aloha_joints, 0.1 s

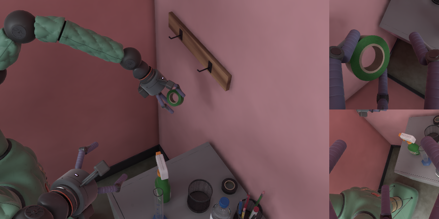R joints 40 -30 15 103 46 75 86, 377 -328 1424, 66 56 -50, 64 -77 -1, 102. L joints -14 43 -3 86 -5 23 156, 715 -17 1155, 50 -38 -78, -60 -80 1, 74. Torso joints 311. Camera 337 -768 2156, 26 57 -78, 91 -42 -1
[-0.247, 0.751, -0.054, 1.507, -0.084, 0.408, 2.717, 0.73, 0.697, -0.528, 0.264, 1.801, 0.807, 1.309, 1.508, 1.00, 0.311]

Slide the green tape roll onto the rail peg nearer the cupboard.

[-0.266, 0.721, -0.064, 1.503, -0.215, 0.399, 2.639, 0.34, 0.697, -0.528, 0.264, 1.801, 0.806, 1.309, 1.509, 1.00, 0.311]
